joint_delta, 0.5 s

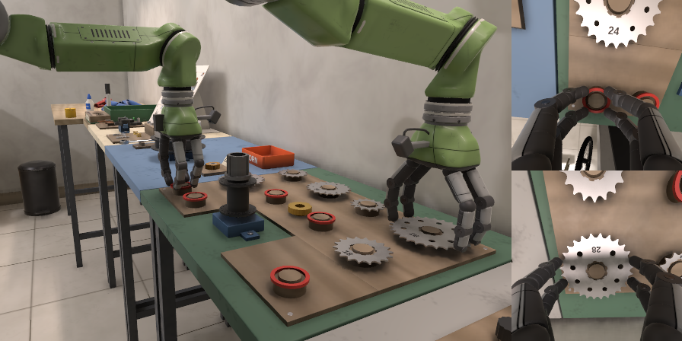R joints -1 23 22 38 30 -99 -58, 590 -187 28, 0 0 -100, 1 100 0, 98, tips 18 -59 147, 18 55 147, -18 56 147, -18 -55 147. L joints 1 -40 47 85 145 110 -121, 333 199 28, 1 -1 -100, 9 -100 1, 21, tips 19 18 147, 18 -19 146, -18 -20 147, -18 19 146. Torso joints 842. Base. Camera 104 -527 245, 47 85 -25, 88 -48 1

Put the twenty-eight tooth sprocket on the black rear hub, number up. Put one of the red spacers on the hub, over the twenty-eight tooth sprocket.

R500503496497499503499475t500511500i500482500m500481500r500518500 L500502500498500500500481t500490496i500513496m500514495r500487496 B500500500
